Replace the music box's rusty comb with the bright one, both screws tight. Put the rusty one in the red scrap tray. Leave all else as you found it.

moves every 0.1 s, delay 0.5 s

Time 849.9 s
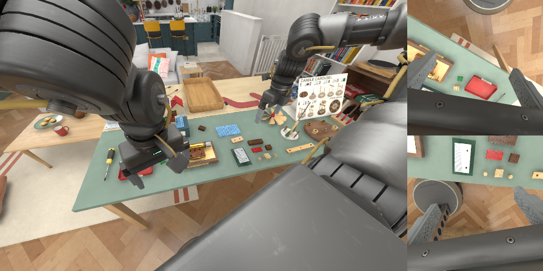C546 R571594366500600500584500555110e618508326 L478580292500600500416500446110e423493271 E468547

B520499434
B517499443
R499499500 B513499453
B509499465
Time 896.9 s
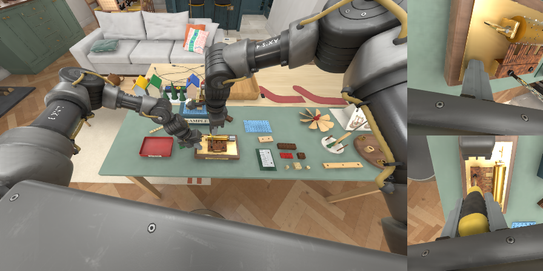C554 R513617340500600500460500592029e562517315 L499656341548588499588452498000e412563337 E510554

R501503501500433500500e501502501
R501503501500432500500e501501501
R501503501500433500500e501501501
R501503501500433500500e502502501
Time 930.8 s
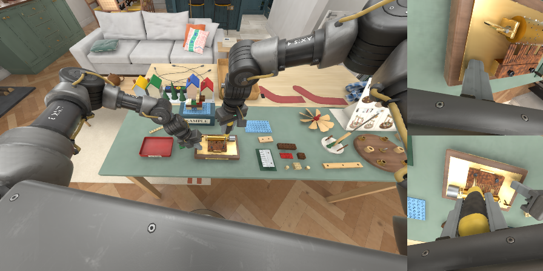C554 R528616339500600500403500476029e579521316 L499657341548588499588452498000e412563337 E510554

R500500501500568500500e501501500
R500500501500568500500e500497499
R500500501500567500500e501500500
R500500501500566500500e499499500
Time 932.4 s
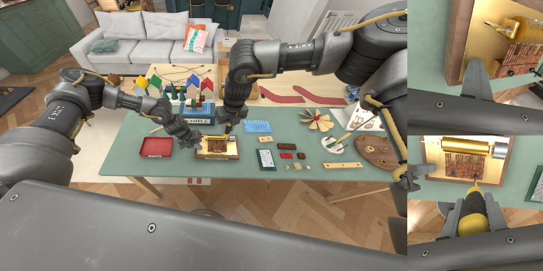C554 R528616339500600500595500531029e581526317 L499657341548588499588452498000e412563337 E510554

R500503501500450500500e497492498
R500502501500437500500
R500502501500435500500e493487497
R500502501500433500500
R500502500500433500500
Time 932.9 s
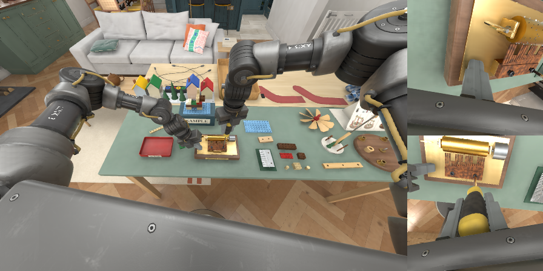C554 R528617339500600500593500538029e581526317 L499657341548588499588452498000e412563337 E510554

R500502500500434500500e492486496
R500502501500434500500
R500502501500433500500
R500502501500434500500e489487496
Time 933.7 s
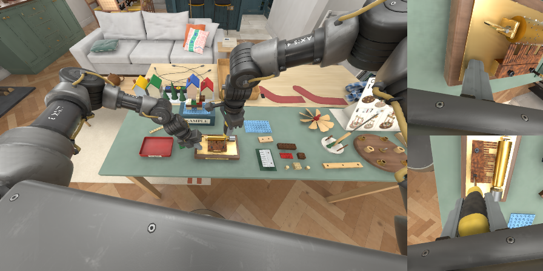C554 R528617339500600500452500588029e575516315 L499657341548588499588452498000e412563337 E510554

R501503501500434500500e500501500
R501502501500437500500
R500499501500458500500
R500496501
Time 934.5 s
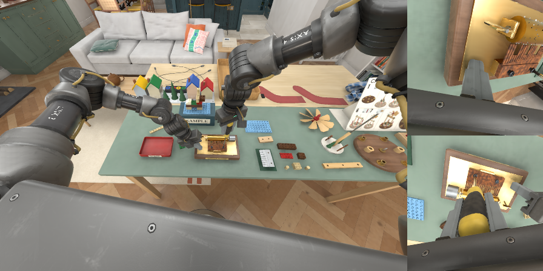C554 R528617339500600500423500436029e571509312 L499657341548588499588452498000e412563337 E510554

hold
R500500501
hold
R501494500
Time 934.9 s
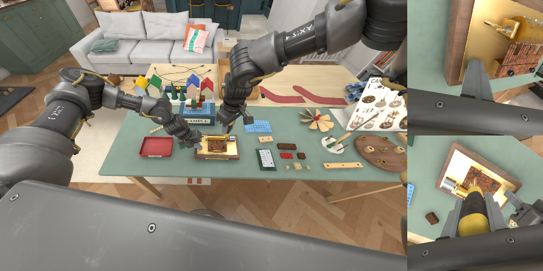C554 R528614339500600500426500433029e571507311 L499657341548588499588452498000e412563337 E510554

R504483499500498500500
R516476495500493500500
R536476487500485500500
R554482479500478500500e556484482 L501501500
R565486474499473500500e569492480 L501491500
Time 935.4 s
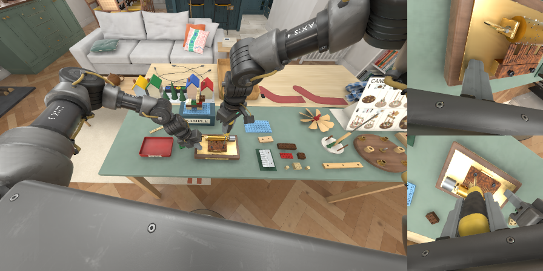C554 R528613339501600500426500433029e571507311 L499657341548588499587452498000e412563337 E510554

R569489473499471500500e572498476 L506478500500500504540
R570489472499470500500e571499469 L513466500501500509540
R568489471500471500500e568503465 L525466498501500516540
R568489471500471499500e568510462 L536473497501500524540
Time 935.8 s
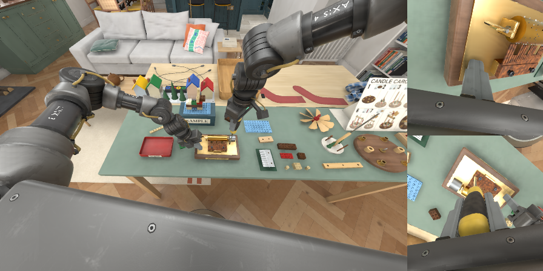C554 R540605335501600501438501421029e583499305 L499657341549587499587451499000e413563337 E510554

R566490474500473499500e563512459 L541479497501500527540
R559493477499476500500e555517461 L539484498501500525540
R546494482499480500500e541513466 L530487498501500520540
R531494486500485499500 L519490498500500515540
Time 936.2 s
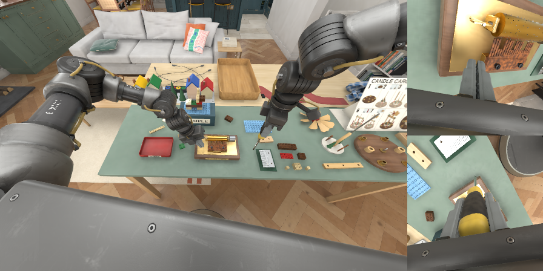C554 R566600324500600500473500404029e611499294 L503647340539592500592461498016e422553340 E510554

R517495492500491499500 L510494499500500509536
R506498496
hold
hold
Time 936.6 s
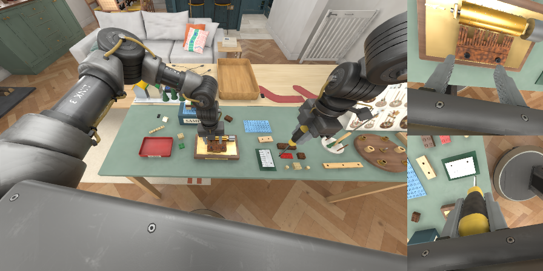C554 R589597315499600500508500400029e632504279 L518639340505600500600495498081e456541340 E510554

R500500501
L500502499
L499511499
L499522500
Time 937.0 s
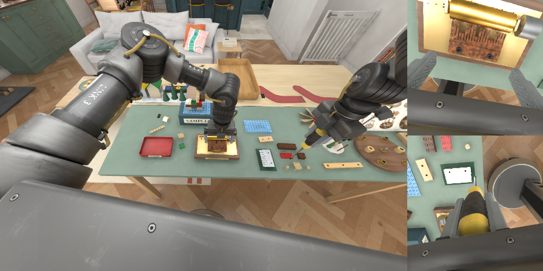C554 R593596313500600500513500401029e637505275 L520638340500600500600500498110e467539337 E510554

L499527501
L500525500
L500519500
L500516499
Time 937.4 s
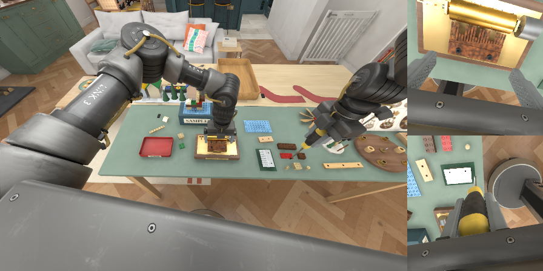C554 R593596313500600500513500401029e636505275 L520639340500600500600500498110e467540338 E510554

L499514499
L500513500
L500508500
L500503500
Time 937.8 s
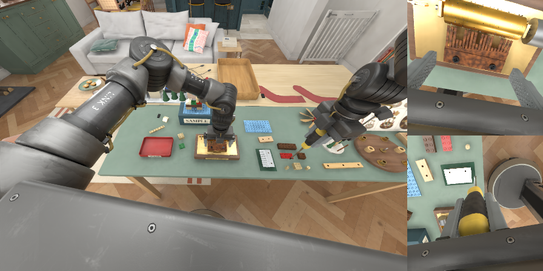C554 R593596313500600500513500401029e636505275 L520649340500600500600500498110e468547337 E510554

hold
L500499500500500500460
L500500500500500500460
L500500500500500500460
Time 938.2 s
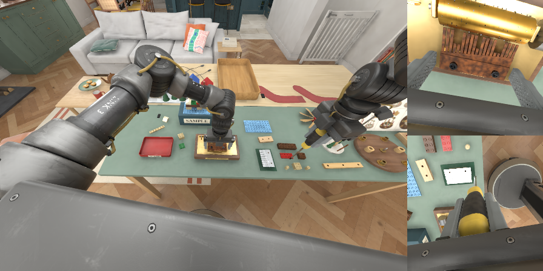C554 R593596313500600500513500401029e636505275 L520654339500600500600500498110e469551337 E510554

L499500500500500500460
L500500500500500500490
L500497500500500500490
L500494500500500500490
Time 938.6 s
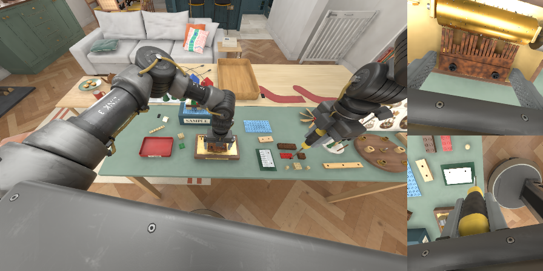C554 R593596313500600500513500401029e637505275 L520654340500600500600500498102e469551338 E510554

L500491500
L499491500
L500493499
hold
L500498500
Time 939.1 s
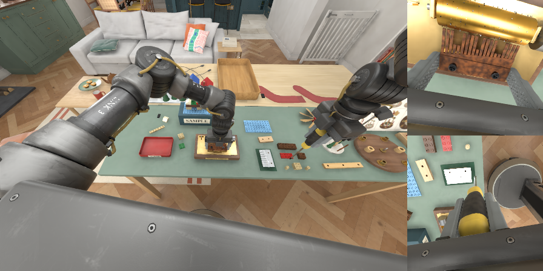C554 R593596313500600500513500401029e636505275 L520653340500600500600500498100e469550337 E510554

hold
hold
hold
hold
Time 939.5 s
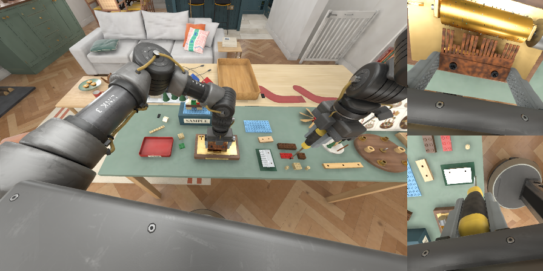C554 R593596313500600500513500401029e636505275 L520651340500600500600500498100e468549338 E510554

L499486500
L496474500
L481469503e480473504
L462475505
L443486509500499500500
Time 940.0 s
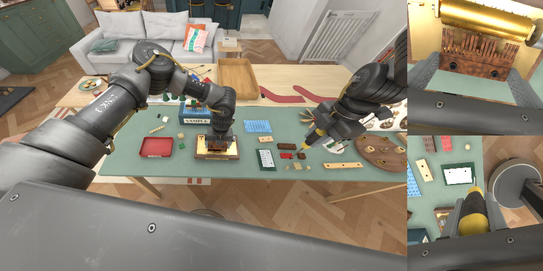C554 R593596313500600500513500401029e636505275 L520650340500600500600500498100e468548338 E510554

L432496511
L426502512
L426502512500499500500e432496500
L426502512e434494495
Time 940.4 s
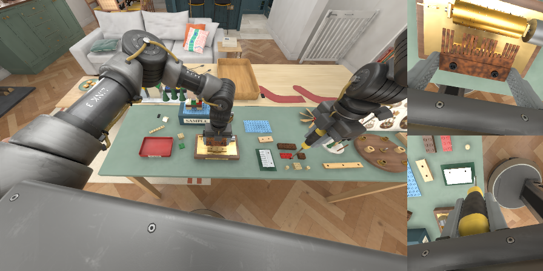C554 R593597313500600500513500401029e636505275 L513641341500600500600500498100e460540339 E510554

L427502511500499501500
L427502511
L428502511e431509482
L434502511500499500500e439509480
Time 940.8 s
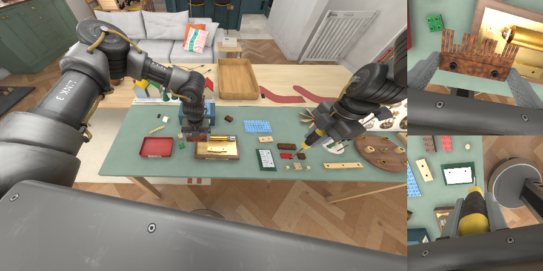C554 R593597313500600500513500401029e637505275 L487641345501600500600499499100e435538341 E510554

L443501509
L459500507e465505484
L473500504e475509488
L487500502e488508494
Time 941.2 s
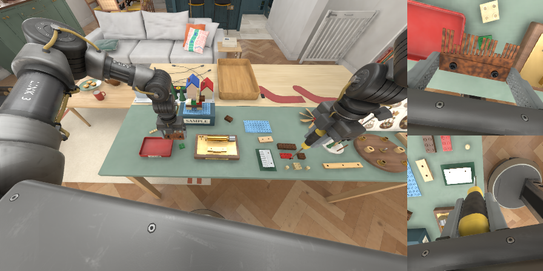C554 R593597313500600500513500401029e636505275 L459642349500600500600500500100e409538336 E510554

hold
L500499500
hold
hold
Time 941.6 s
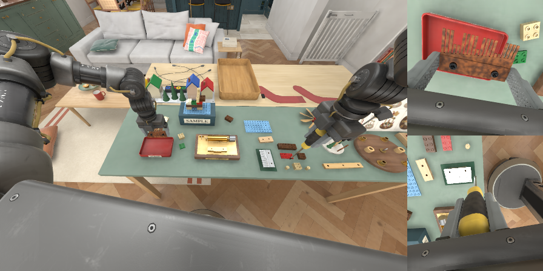C554 R593596313500600500513500401029e637505275 L441642351500600500600500501100e394541329 E510554

L498508494502500500500
L496519488505500500500
L494529482507500500500
L494533482508500500500
L495532485506500500500
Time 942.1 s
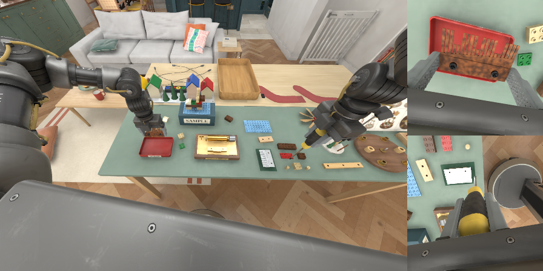C554 R593596313500600500513500401029e637505275 L440642352500600500600500501100e392542328 E510554

L497528491504500500500
L499523496
L500521499
L500516500
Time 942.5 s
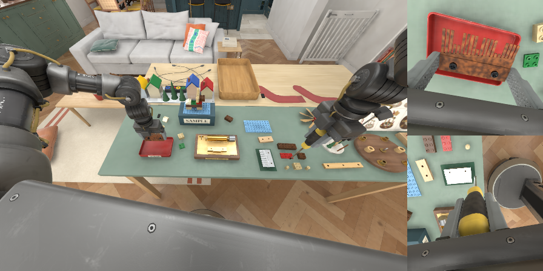C554 R593596313500600500513500401029e637505275 L438650347500600507600500501100e389549327 E510554

L500510500
L500507500
L500507499500500500511
hold
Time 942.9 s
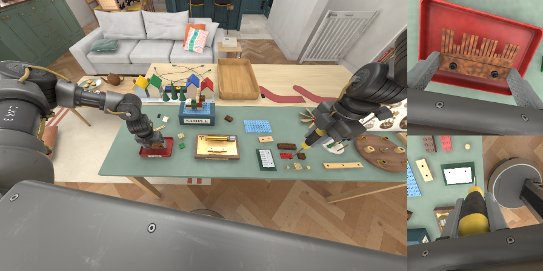C554 R593596313500600500513500401029e637505275 L437661344500599511600500501100e389556326 E510554

hold
hold
L500499501
L500490501e500491501
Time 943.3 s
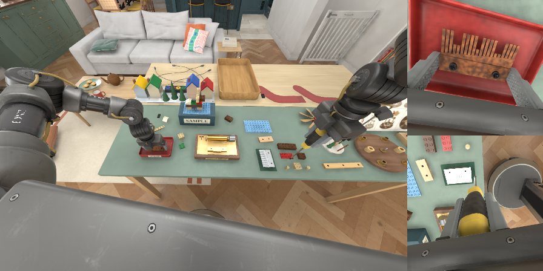C554 R593596313500600500513500401029e637505275 L437666344500599512600500501100e389559326 E510554

L500476501e496481500
L500459500e493470499
Re500500500 L500448499e492465495
L500447499e493465495
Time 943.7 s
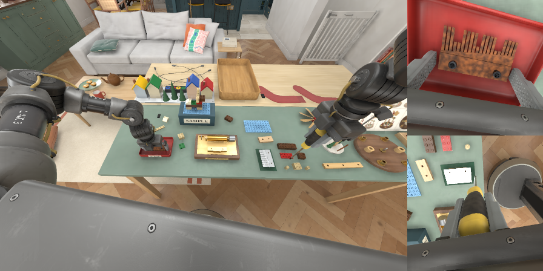C554 R593596313500600500513500401029e637505275 L437666344500599511600500501110e389559326 E510554

L500453500e495469495
L500466500
L500476500
L499488500
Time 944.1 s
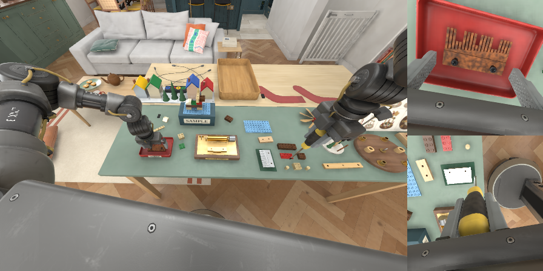C554 R593596313500600500513500401029e637505275 L437653344500599512600500501110e387550326 E510554

hold
hold
hold
hold
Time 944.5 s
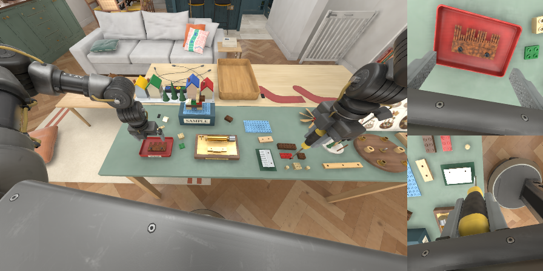C554 R593597313500600500513500401029e637505275 L437638344500599512600500501110e385540324 E510554

hold
B500500499
B500500492
B500500479
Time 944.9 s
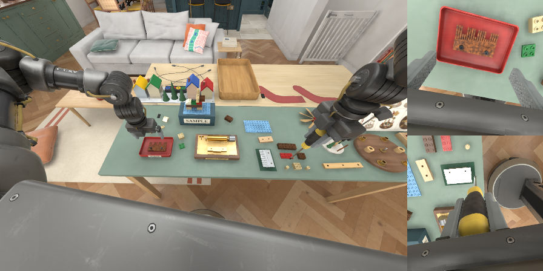C554 R593596313500600500513500401029e637505275 L437637344500599511600500501110e385540324 E510554

L501499500 B500500463
R502500499 L503499500 B500500449
R503500498 L503499500500501500500 B500500438
B500500428
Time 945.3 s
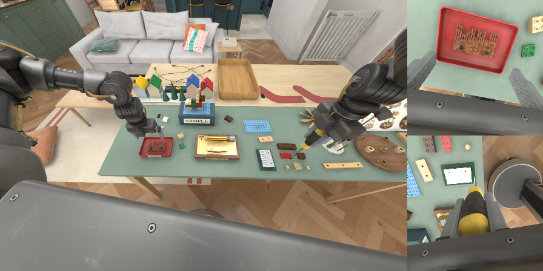C554 R593596313500600500513500401029e637505275 L437638344500599511600500501110e385540324 E510554

L501499500 B500500424
R500499499 B500500423
B500500425
L500500499 B500500431
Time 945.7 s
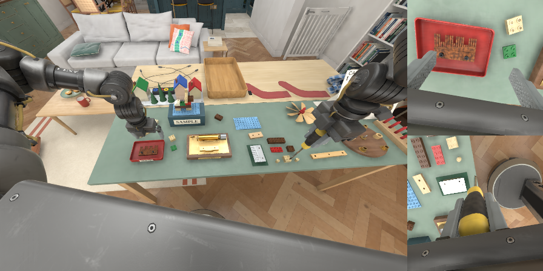C554 R593596313500600500513500401029e635505278 L437638344500599511600500500110e383540320 E510554

B500500439
B500500450
B500500466
R498499501 L498500500 B500500480
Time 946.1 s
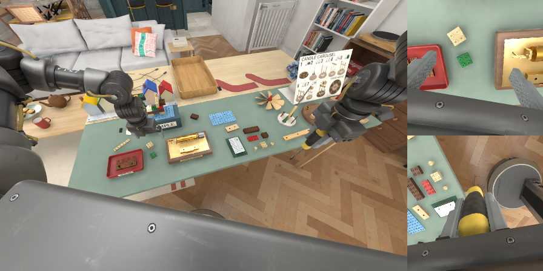C554 R593596313500600500513500401029e637505274 L437637344500599511600500500110e386540324 E510554

L497501500
R497500502 L497501499
R498500501
hold
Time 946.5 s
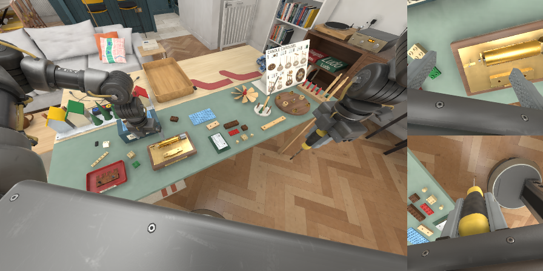C554 R593597313500600500513500401029e636505275 L437637344500599511600500500110e385540324 E510554

hold
hold
L512501502500491500500
L526502504499481499500
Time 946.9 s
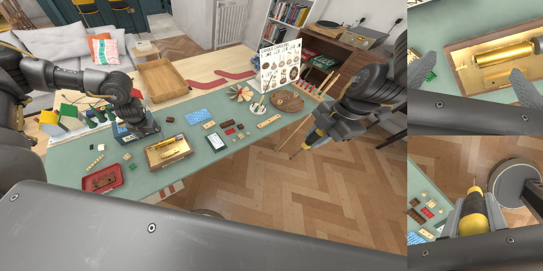C554 R593596313500600500513500401029e637505275 L437638344500599511600500500110e385540323 E510554

L545503507499468498500
L557503508499460498500
L566503510499454497500
L566503509498453497500e566506523
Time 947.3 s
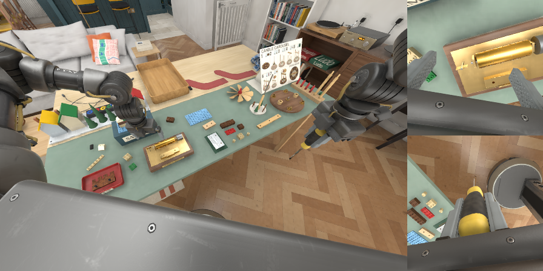C554 R593596314500600500513500401029e637505275 L438638344500599511600500503110e386540324 E510554

L566504509498452497500e568507518
L566504509498452497500
L567504510499451497500
L567504510499452497500e565506504
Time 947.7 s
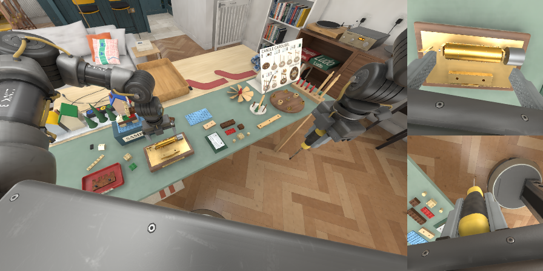C554 R593597313500600500513500401029e636505275 L461639348497600509582497557110e406542335 E510554

L567504509499452497500e566506499
L566503509499453497500e564504495
L560503507499458497500e557506492
L551502508499464498500e550506492
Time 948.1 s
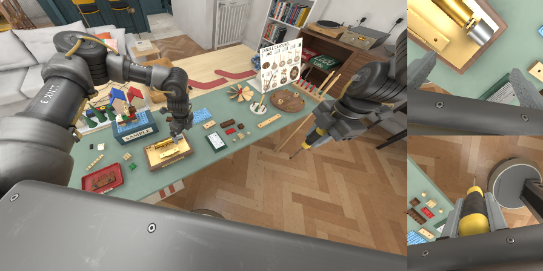C554 R593596313500600500513500401029e636505275 L484640352497600505539497592110e432545341 E510554

L537502506499473498500
L525502504500481499500
L512500502500490499500
hold
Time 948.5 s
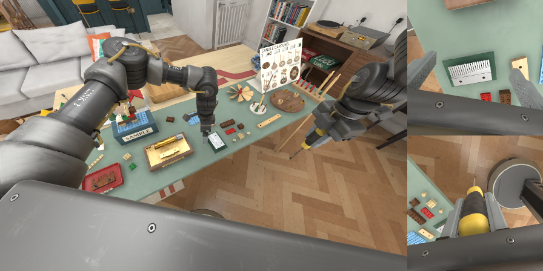C554 R593596313500600500513500401029e636505275 L509641355498600501479499598110e456547340 E510554

hold
hold
L500500501
L501506501
